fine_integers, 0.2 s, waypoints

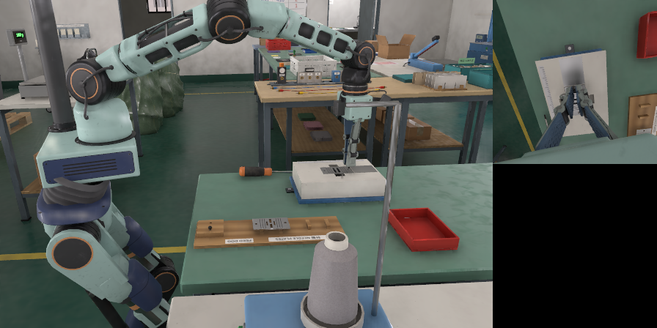R 663 -147 93, 0 0 -100, -15 -99 0, 8. Base. Camera 80 -1041 480, 28 89 -36, 95 -31 -2
66263,-14684,9305,31324,-2385,-3,771,0,0,0

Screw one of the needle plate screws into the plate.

66278,-14651,8546,31310,-2481,4,0,-19,28,-3
